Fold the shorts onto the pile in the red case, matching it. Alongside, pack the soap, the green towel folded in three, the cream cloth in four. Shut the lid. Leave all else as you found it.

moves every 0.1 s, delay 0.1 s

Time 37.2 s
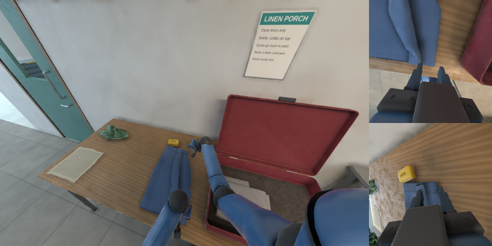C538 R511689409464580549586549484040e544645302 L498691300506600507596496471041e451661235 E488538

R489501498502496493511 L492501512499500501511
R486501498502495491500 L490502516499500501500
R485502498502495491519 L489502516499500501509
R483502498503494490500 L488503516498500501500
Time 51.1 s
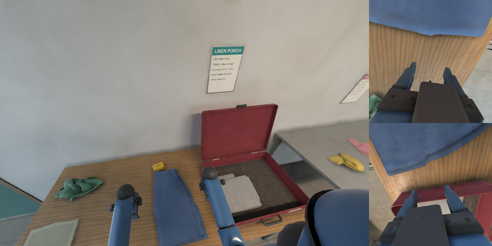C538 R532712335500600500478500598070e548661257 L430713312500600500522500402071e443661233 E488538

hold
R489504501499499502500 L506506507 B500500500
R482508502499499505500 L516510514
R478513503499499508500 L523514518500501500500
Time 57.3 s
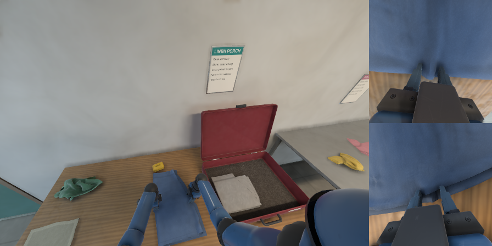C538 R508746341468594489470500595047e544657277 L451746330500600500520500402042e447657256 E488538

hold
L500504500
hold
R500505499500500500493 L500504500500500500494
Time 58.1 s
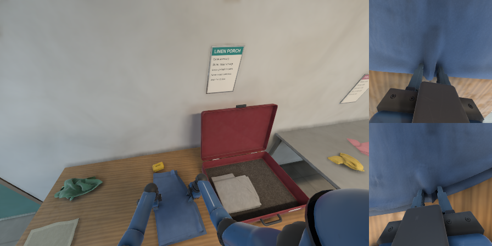C538 R508746341468594490470500595035e544657277 L451746330500600500520500402036e447657256 E488538

hold
R500505500500500500495 L500505499499500500493
hold
L499504500
hold
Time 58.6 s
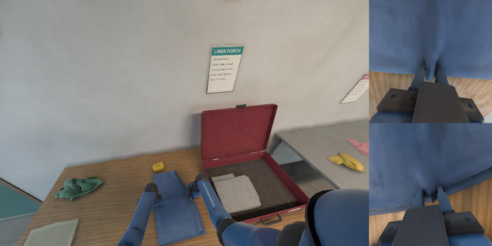C538 R508746341468594490470500595035e544657277 L451746330500600500520500402030e447657256 E488538

R500504500
hold
R500505500500500500493 L500505499500500500494
hold
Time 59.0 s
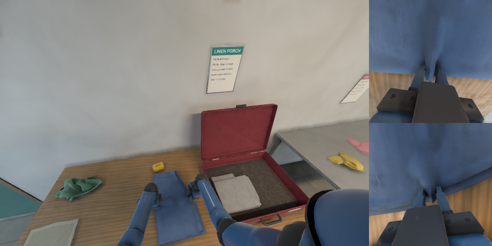C538 R508746341468594489470500595024e544657277 L451746330500600500520500402030e447657256 E488538

L499504500
hold
hold
hold
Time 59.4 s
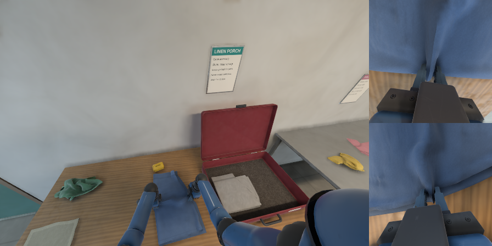C538 R508746341467594489470500595023e544657277 L451746330500600500520500402025e447657256 E488538

R500505499500500500494 L500505499500500500493
hold
hold
R500504500 L499504499
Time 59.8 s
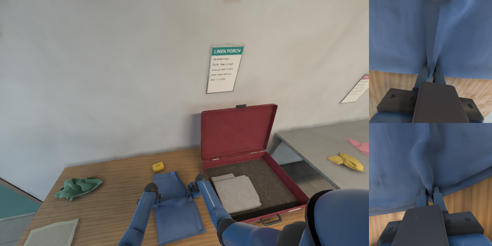C538 R507746341467594490470500595018e544657277 L451746330500600500520500402019e447657256 E488538

R500505500500500499493 L499504500499500500492
L499505500
L499505499500500500500
hold
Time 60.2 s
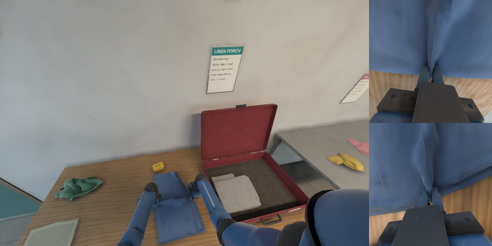C538 R507746341468594490469500595012e544657277 L451746330500600500520500402014e447657256 E488538

R500504500500500500496 L499505500500500500494
hold
R500505500
hold
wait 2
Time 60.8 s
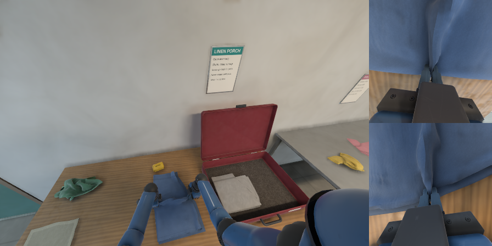C538 R507746341468594490470500595009e544657277 L451746330500600500520500402009e447657256 E488538

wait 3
R500504500
hold
R500505500 L499504499
hold
hold
L499505500
hold
R501504500
hold
R500505500
hold
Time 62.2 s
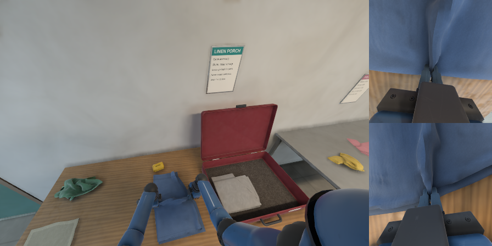C538 R507746341468594490470500595009e544657277 L451746330501600500520500402009e447657256 E488538

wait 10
R500504500
hold
hold
R500505500
hold
hold
hold
hold
R500504500
hold
hold
R500505500
hold
hold
hold
hold
hold
R500504500
hold
R500505500
hold
hold
hold
hold
hold
hold
hold
R500504500
hold
hold
R501497500501501499500 L499498499
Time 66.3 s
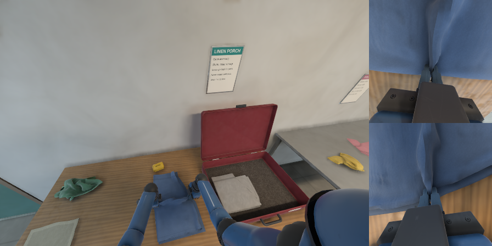C538 R507746341468594490470500595009e544657277 L451746330500600500520500402009e447657256 E488538

R501490500501502498500 L499491499
R500484500501502498500 L499485500
R500481500502502497500 L499481500
R501478499502503497500 L499478499
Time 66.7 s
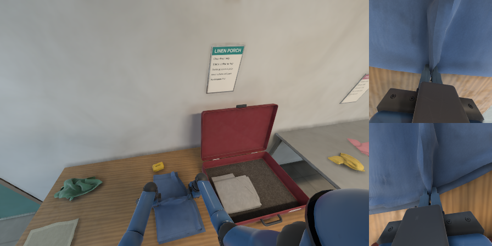C538 R508740340470595492472499596008e545659271 L451741329500600500520500402008e447658252 E488538

R501475499501503497500 L500475499
R501473500501502496500 L500473500499500501500
R500473501500502496500 L499474500
R501474500500502496500 L499474500
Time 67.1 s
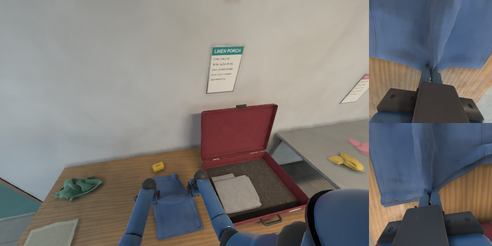C538 R508729340475597495476498597008e546660268 L451729329500600500520500402008e447658250 E488538

R501475500500502496500 L499475500
R500477500500502496500 L500478500
R500479500500502497500 L500480500
R500482500500502497500 L500483500
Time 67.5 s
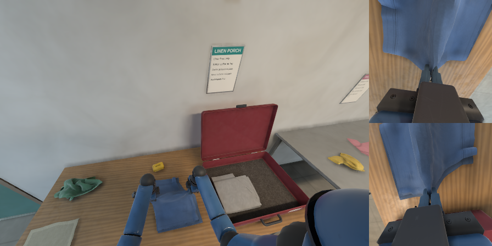C538 R508718340480598496479500598008e545660267 L451718329500600499520500402008e447659249 E488538

R500485500500501497500 L500486500
R500492500 L500492500
hold
hold
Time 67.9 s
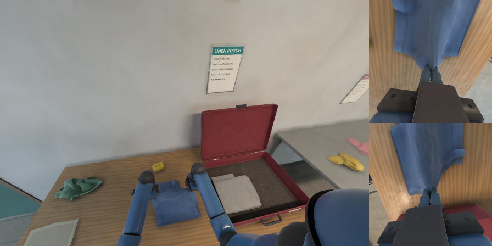C538 R508713340483599497480500598008e545660267 L451713329500600499520500402008e447659249 E488538

hold
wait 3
R500491500502501500500 L499491500502500500500
R500481501504501500500 L499480501505500500500
R500476501506500500500 L499475501506500501500
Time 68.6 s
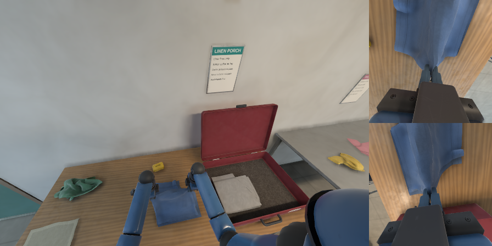C538 R508710340483599499481498598008e545660266 L451710329500600502520502402008e447659248 E488538

R500475501506500500500 L499475500506500502500
R500473502506501500500 L500473500506500502500
R500471502507501500500 L500471502506500501500
R500469502508501499500 L499469502507500501500
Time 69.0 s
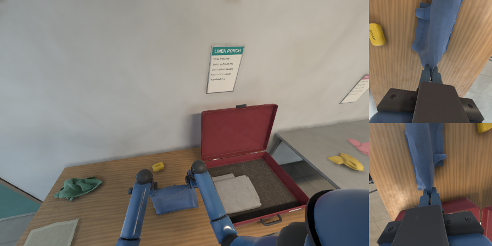C538 R508698341483598508481489598008e546660264 L451698330498599511520511403008e447659246 E488538

R500468503508501499500 L499468502508500501500
R500467503509501500500 L499466502509500502500
R499466504510500501500 L499465503510500502500
R499466505512500501500 L499466504512500502500
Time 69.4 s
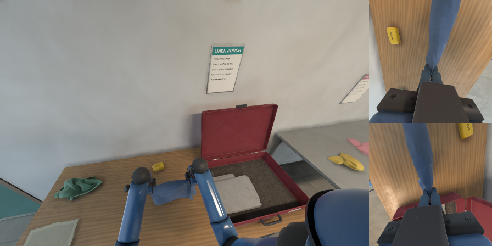C538 R508683342483596521483476595008e546660263 L450683331496597524519524405008e447660244 E488538

R499467507513501502500 L498468506513500503500
R499469508513501502500 L498469508513499503500
R499471509512501502500 L498471509512499503500
R498474510512501502500 L498473510511500502500
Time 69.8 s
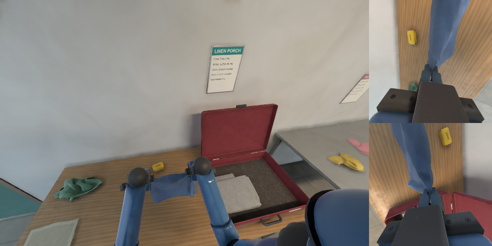C538 R507669346481590539484458589008e546661262 L450669334492591542519542411008e447660243 E488538

R499476510511501501500 L498475509511500502500
R499478508510501501500 L498478509510500502500
R499480507509501501500 L498481508509500502500
R499488504 L499488504
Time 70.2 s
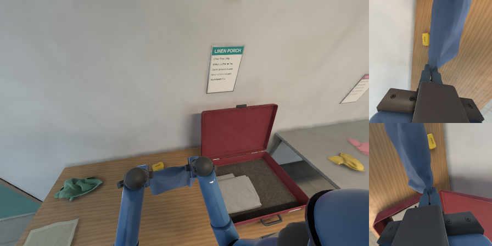C538 R506658349479582553487444582008e545660262 L449658338489583555517556419008e448660243 E488538

R500496501502500500500 L500496501502500501500
hold
hold
hold
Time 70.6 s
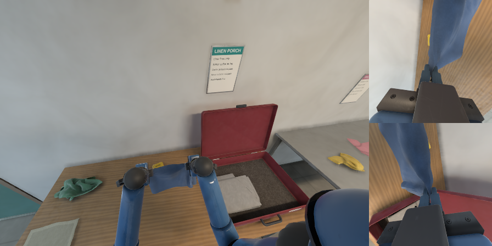C538 R506656350479581555487441580008e545660262 L449656339488581557516559421008e448660244 E488538

hold
hold
hold
hold
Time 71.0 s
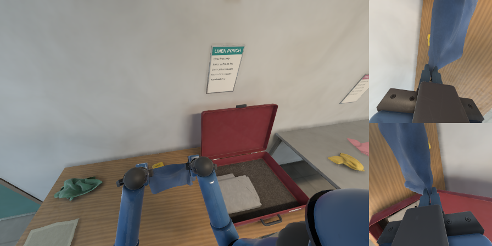C538 R506656350479581555487442580008e545660262 L449656339488581557516559421008e448660244 E488538

hold
hold
R500500500
hold
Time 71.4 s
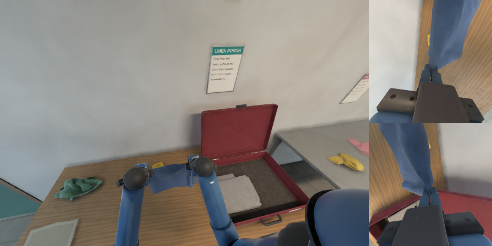C538 R506656350479581555487442580008e545660262 L449656339488581557516559421008e448660244 E488538

hold
hold
hold
hold
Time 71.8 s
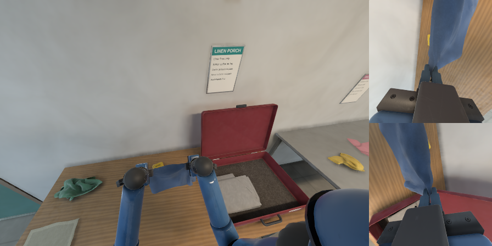C538 R506656350479581555487442580008e545660262 L449656339488581557516559421008e448660244 E488538

hold
hold
hold
hold
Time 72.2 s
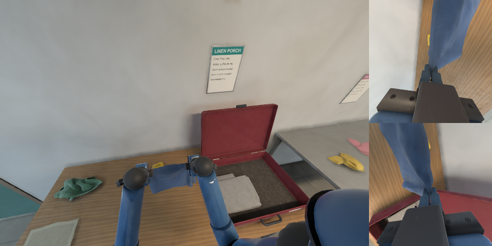C538 R506656350479581555487442580008e545660262 L449656339488581557516559421008e448660244 E488538

hold
hold
hold
hold
